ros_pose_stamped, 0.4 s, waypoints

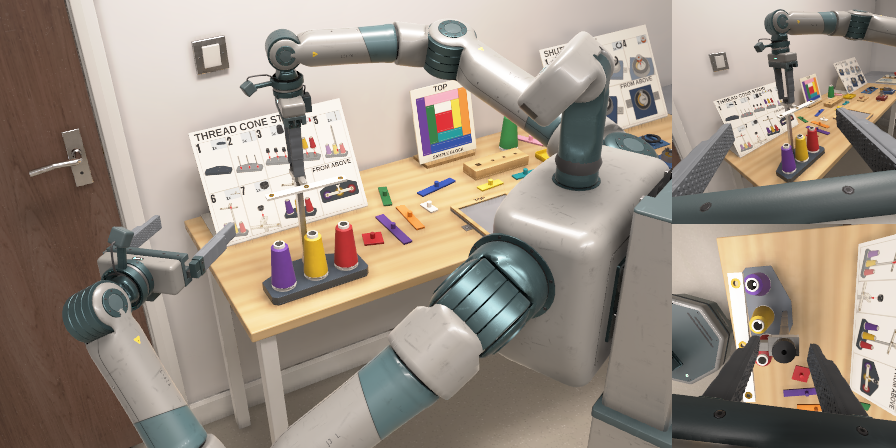R 717 -75 288, 0 -1 -100, 79 -61 0, 60. L 556 340 395, 36 -93 -9, -93 -37 3, 128. Base. Camera -315 947 1019, 57 -63 -52, -76 -64 -6
right_pose: {position: {x: 0.7168, y: -0.0751, z: 0.2882}, orientation: {x: 0.898, y: 0.440, z: -0.002, w: 0.002}}
right_gripper: {position: 0.0603}
left_pose: {position: {x: 0.5565, y: 0.3402, z: 0.3946}, orientation: {x: 0.618, y: -0.407, z: 0.549, w: 0.389}}
left_gripper: {position: 0.1280}
base: {forward: 0.0000, left: 0.0000, turn_left: 0.000}

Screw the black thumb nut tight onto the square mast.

right_pose: {position: {x: 0.7170, y: -0.0748, z: 0.2884}, orientation: {x: 0.524, y: 0.852, z: -0.001, w: 0.000}}
left_pose: {position: {x: 0.5564, y: 0.3399, z: 0.3947}, orientation: {x: 0.617, y: -0.407, z: 0.549, w: 0.389}}
